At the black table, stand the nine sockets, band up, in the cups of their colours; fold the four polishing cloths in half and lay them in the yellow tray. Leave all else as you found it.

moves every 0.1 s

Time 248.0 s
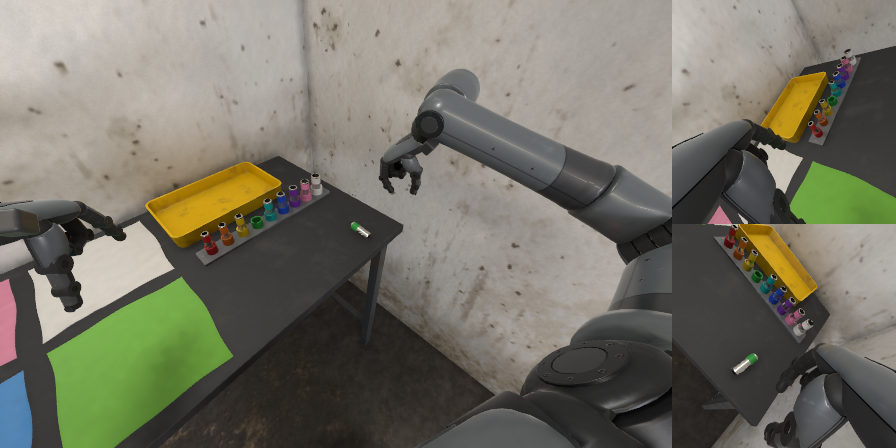C542 R538590378527596499423522560022t516520624i526573625m506544575r487540567e605560302 L415572309499600501521501402071t517513622i529395624m506456575r487460567e376528209

R496502503 B507500557
R496501502 B508500566
R498499499 L499500498 B509501570
B509501571
B508500566
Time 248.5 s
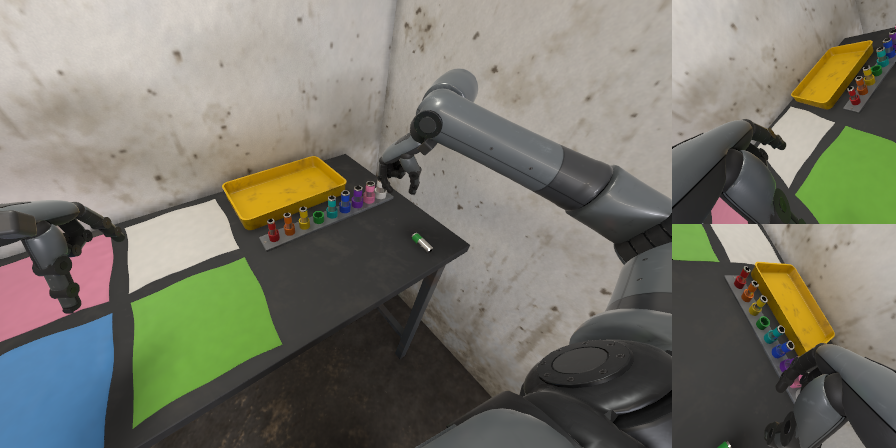C542 R537590378527596499423523560022t516520624i526573625m506544575r487540567e606560301 L415573308500600501521501402071t517513622i529395624m506456575r487460567e377528209

L500500501 B507500557
B506500545
L501499500 B504500530
R502499499 B502500513
R503500499 L502499500
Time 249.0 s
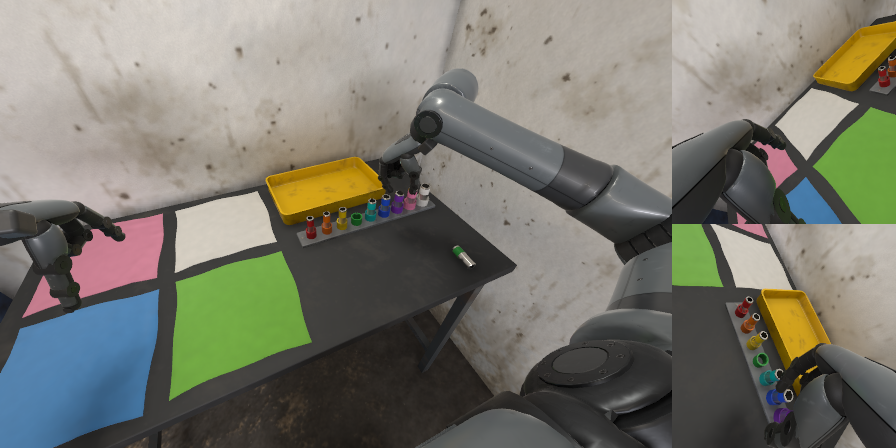C542 R538590378528596498423523560022t516520624i526573625m506544575r487540567e604560303 L415573309500600500521500402071t517513622i529395624m506456575r487460567e378528206

R503500500
hold
hold
hold
L500500500
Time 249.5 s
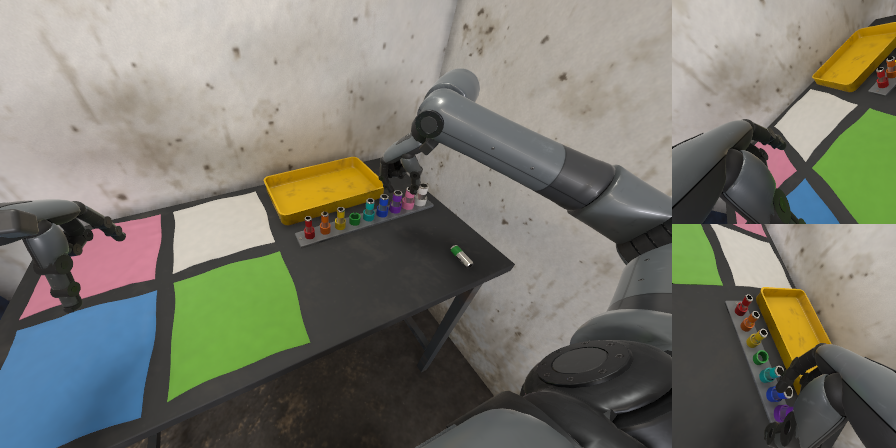C542 R538590378527596499423523560022t516520624i526573625m506544575r487540567e604560303 L415573309500600500521500402071t517513622i529395624m506456575r487460567e377528206

hold
hold
hold
R504502498498498501500
R509503496495496502500
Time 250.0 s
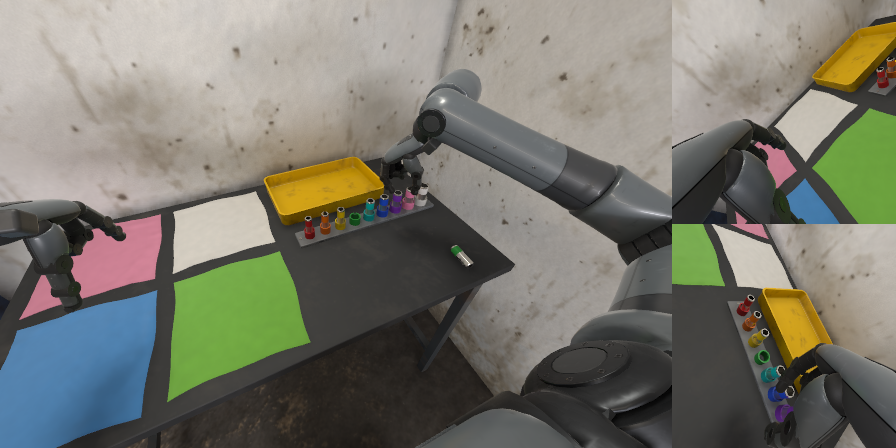C542 R539591377526596497422523558022t516520624i526573625m506544575r487540567e605560302 L415573309500600500521500402071t517513622i529395624m506456575r487460567e377528206

R514505495492494503500
R518507493491492504500
R521509492489490505500
R524510491487489506500
R525510491486489506500
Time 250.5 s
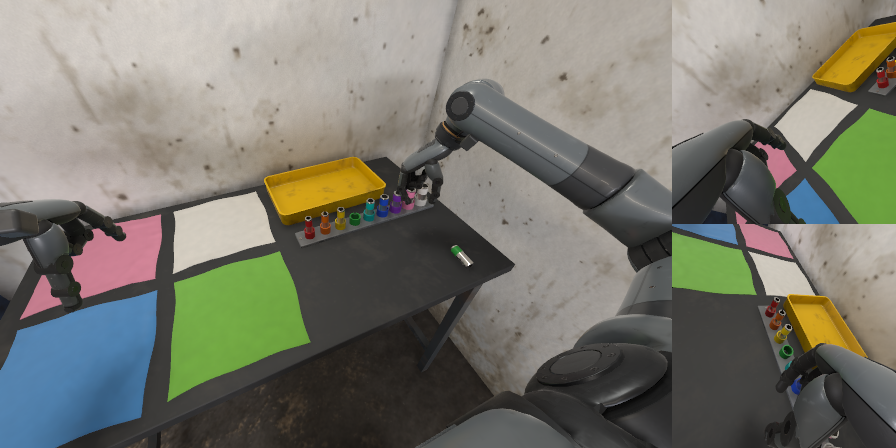C542 R550595373520596482412525539022t516520624i526573625m506544575r487540567e606561300 L415573309500600500521501402071t517513622i529395624m506456575r487460567e377528206

R525511490486489506500
R525511490486488506500
R524510491487489506500
R524510491487489506500
R524511490486488505500
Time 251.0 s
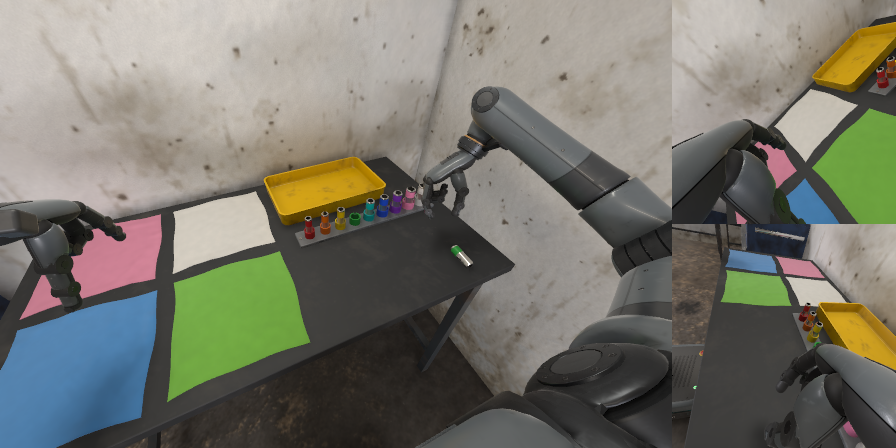C542 R563601367515591462403522514022t516520624i526573625m506544575r487540567e605565301 L415573309500600500521501402071t517513622i529395624m506456575r487460567e377528206

R524512490486488505500e492502510
R523512491486489505500e492497510
R521514492487489505500e490498513
R517518494488490505500e488499514
R512525496493494503500e493498508
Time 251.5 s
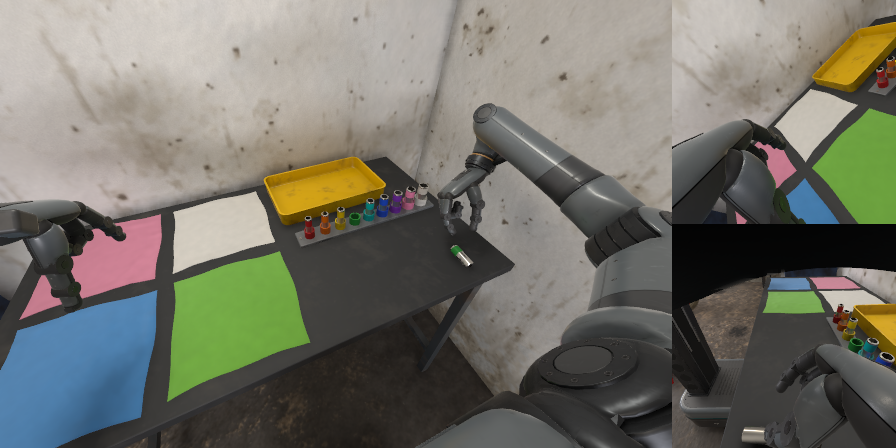C542 R574609362516581444401512490022t516520624i526573625m506544575r487540567e600565307 L415573309500600500521501402071t517513622i529395624m506456575r487460567e377528206

R508529497498498501500e498497504
R504529498e499502500
R501527499
R500522500
R500516500
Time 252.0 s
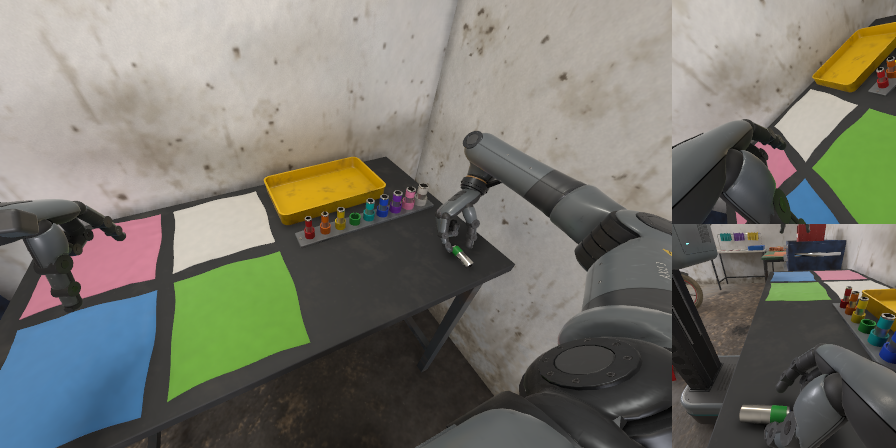C542 R575622361516581443401512489022t516520624i526573625m506544575r487540567e598567308 L415573309500600500521501402071t517513622i529395624m506456575r487460567e377528206

R500508500
hold
hold
hold
R501502500500500499500
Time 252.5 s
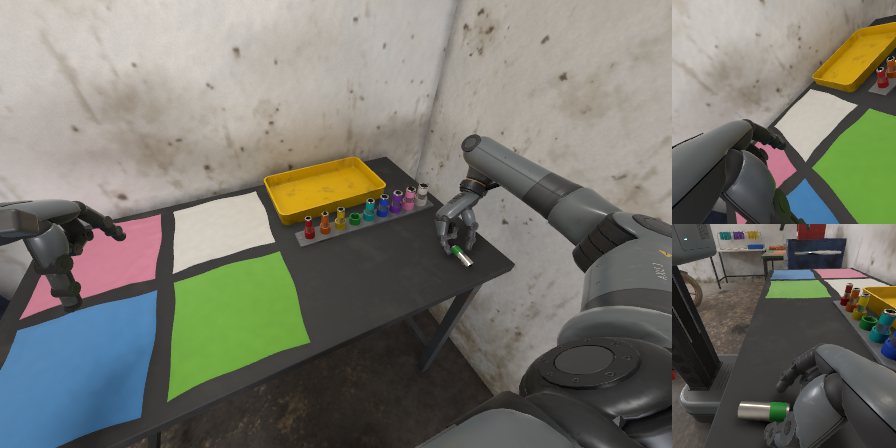C542 R575624361516581444401512489022t516520624i526573625m506544575r487540567e598568308 L415573309500600500521500402071t517513622i529395624m506456575r487460567e377528206

R502505500
R502505500
R501504500
hold
R500501500
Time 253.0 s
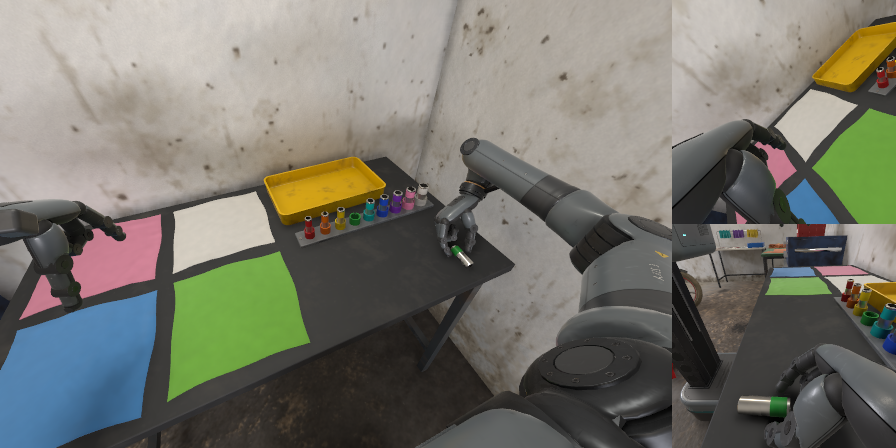C542 R576626361517581443401513489022t516520624i526573625m506544575r487540567e598569308 L415573309500600500521500402071t517513622i529395624m506456575r487460567e377528206

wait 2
Rt500504500i500498500
Rt500506500i499496500
hold
Rt500505500i499496500
Rt500505500i499496500
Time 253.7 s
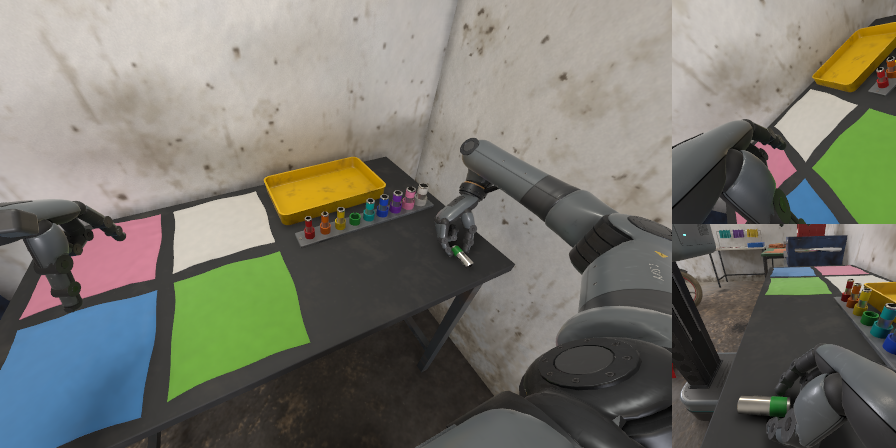C542 R576626361517581443401513489014t517526624i525568625m506544575r487540567e598569308 L415573309500600500521500402071t517513622i529395624m506456575r487460567e377528206

Ri499496500
Rt500505500i499496500
Rt500505500i499496500
Rt500503500i499496500
Rt501505499i500496499
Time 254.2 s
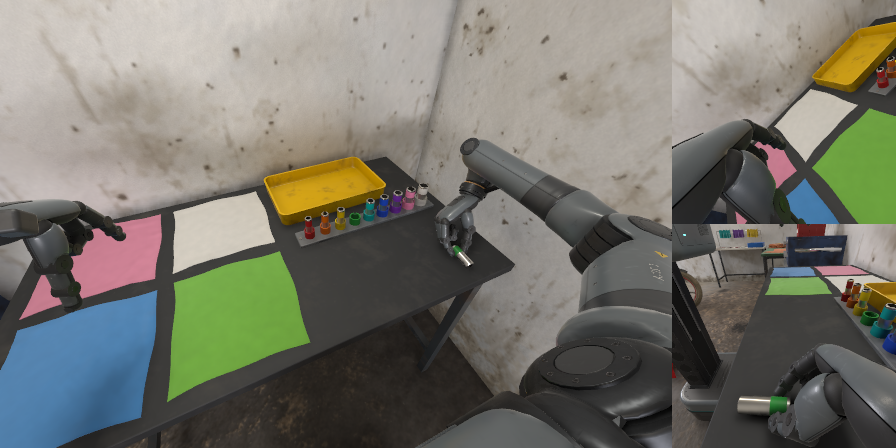C542 R576626361517581443401513489007t516531624i525564625m506544575r487540567e598569308 L415573309500600500521500402071t517513622i529395624m506456575r487460567e377528206

Rt501512496i499489496m500500497r500500497
Rt502520493i498482493
Rt503520492i499481492m500500497r500500497
Rt504521493i499480492m500500497r500500497
Rt505520493m500500497r500500497
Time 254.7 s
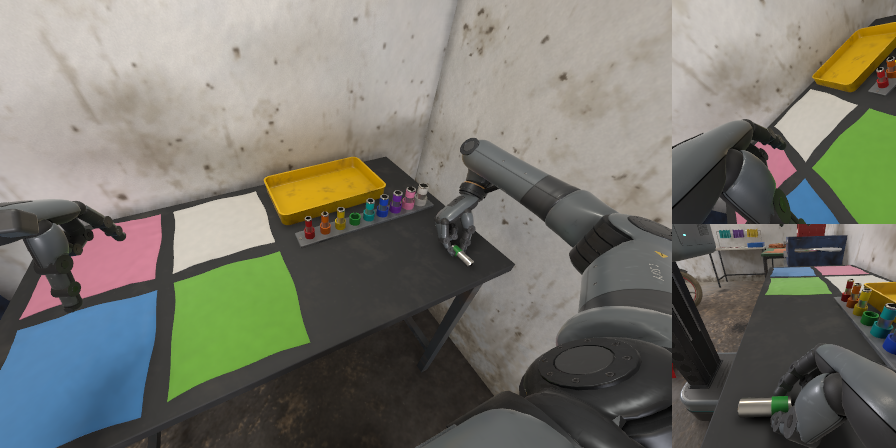C542 R576626361517581443401513489004t515533623i525563624m506544570r487540562e598569308 L415573309500600500521500402071t517513622i529395624m506456575r487460567e377528206

Rm500500497r500500497
Rm500500497r500500497
hold
Rm500500497r500501497
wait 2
R501500500t506520493m500501498r500501499
hold
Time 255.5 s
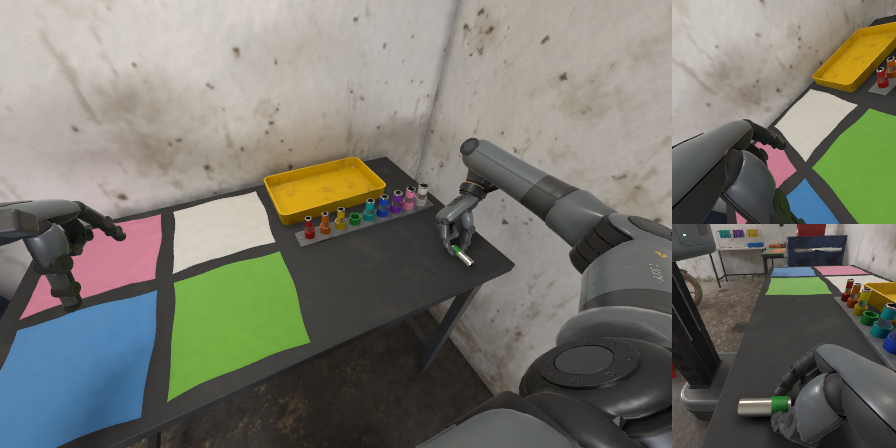C542 R576626361517581443401513489004t515533623i525563624m506544565r487541557e598569308 L415573309500600500521500402071t517513622i529395624m506456575r487460567e377528206

hold
hold
R500494500
R500488500
R499480500
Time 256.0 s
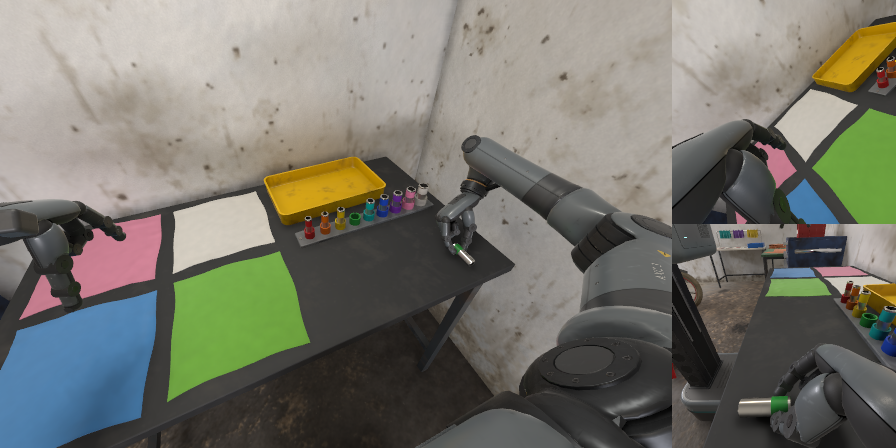C542 R576624361517581443401513489004t515533623i525563624m506545564r487542557e598568308 L415573309500600500521500402071t517513622i529395624m506456575r487460567e377528206

R497476500501501499500
R492479501506504498500
R489486501511507496500
R487491501512509496500
R485493501513509496500
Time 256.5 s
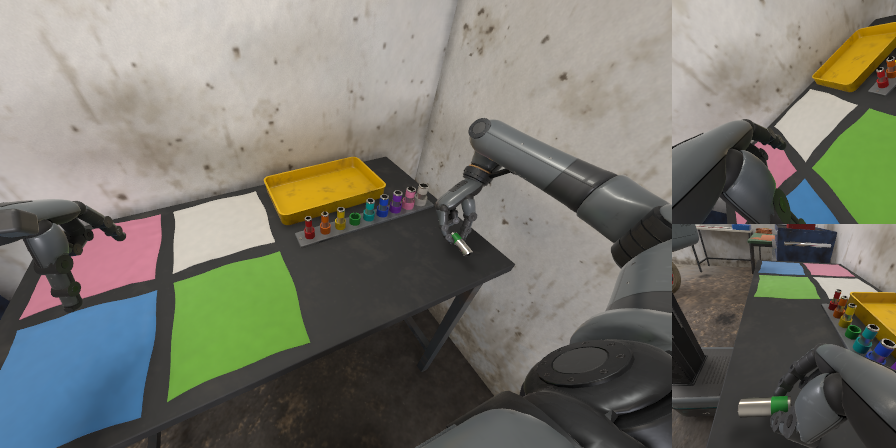C542 R572615362516587453402519500004t515533623i525563624m506545564r487542557e604560302 L415573309500600500521500402071t517513622i529395624m506456575r487460567e377528206

R484494501513509496500
R483494501513509496500e511472484
R484495501513509496500
R484495502513510496500
R484495502513510496500t507520493i498480492r500501500
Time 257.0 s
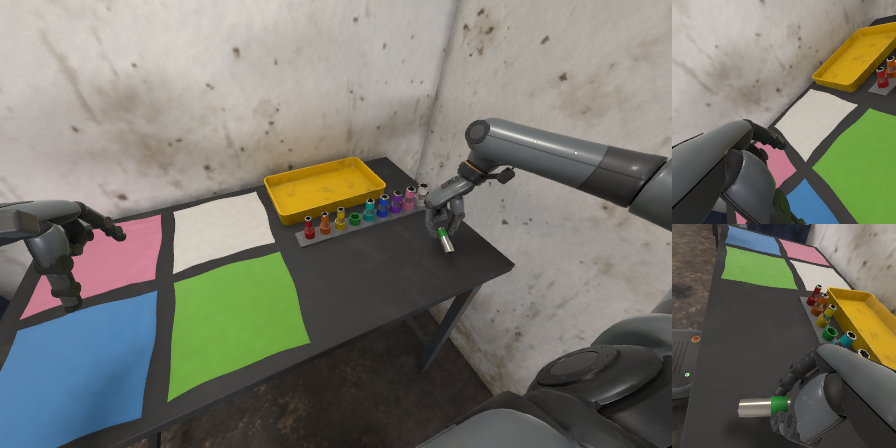C542 R563613364517595472405524522004t515533623i525563624m506545564r487542557e610546294 L415573309500600500521500402071t517513622i529395624m506456575r487460567e377528206

R484494501514509495500
R484495501514509495500
R483495502513509496500
R484495502513509496500
R484496502514509496500
